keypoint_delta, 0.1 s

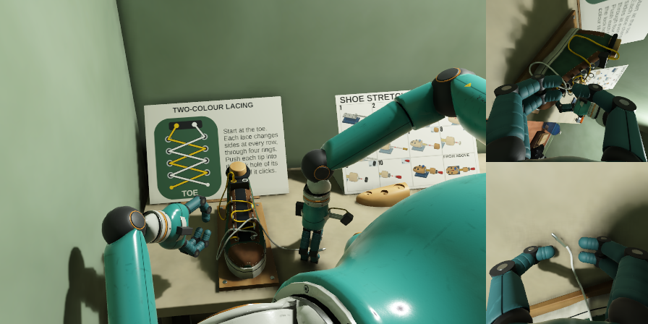R 141 614 752, 0 100 1, -38 1 -93, 32, tips 0 -25 129, 12 24 130, -12 24 130. L -103 495 712, 50 50 71, 24 -86 45, 13, tips 0 16 130, 12 -15 131, -12 -14 131. Base. Camera 613, -2 44 90, 100 5 0

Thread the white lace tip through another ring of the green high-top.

R499503500499499496503499504t500503500i500498501m500498501 L500500500501497502499505498t500500500i500500500m500500500 B500500500
